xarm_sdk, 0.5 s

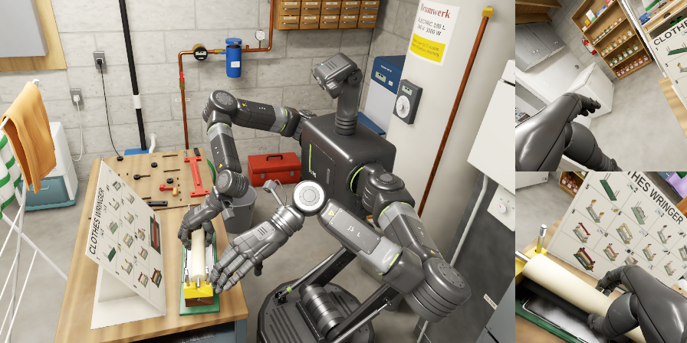R 511 33 103, 1 2 -100, 97 -25 0, 34, tips 16 22 124, 25 71 126, 6 71 125, -10 43 56, -22 42 51. L 496 331 272, 34 7 -94, -92 -18 -34, 96, tips 15 12 123, 21 -106 124, 4 -106 125, -13 -107 122, -28 -104 102. Base. Camera 682 844 881, -34 -77 -54, -92 38 3
right.set_servo_cartesian([510.9, 33.0, 102.9, 179.9, -1.2, 75.5])
right.set_gripper_position(297)
right.move_thumb(15.5, 22.4, 124.4)
right.move_index(24.5, 70.8, 125.7)
right.move_middle(6.1, 71.0, 125.1)
right.move_ring(-9.9, 42.8, 55.8)
right.move_little(-22.1, 42.2, 50.9)
left.set_servo_cartesian([496.2, 331.1, 272.3, -159.8, 0.0, -78.8])
left.set_gripper_position(850)
left.move_thumb(15.1, 12.0, 123.1)
left.move_index(21.1, -105.7, 124.2)
left.move_middle(4.0, -106.2, 125.3)
left.move_ring(-12.5, -106.9, 121.5)
left.move_little(-28.1, -104.4, 102.2)
base.move(0.0, 0.0, 0.0)

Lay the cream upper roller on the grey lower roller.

right.set_servo_cartesian([510.7, 32.4, 90.0, 179.8, -1.3, 75.4])
right.set_gripper_position(165)
right.move_thumb(17.3, 43.9, 117.9)
right.move_index(23.2, 59.9, 122.7)
right.move_middle(5.8, 61.9, 122.0)
right.move_ring(-10.0, 42.9, 55.8)
right.move_little(-21.6, 41.8, 50.9)
left.set_servo_cartesian([495.8, 330.9, 272.1, -159.8, 0.0, -78.8])
base.move(0.0, -0.1, 0.0)
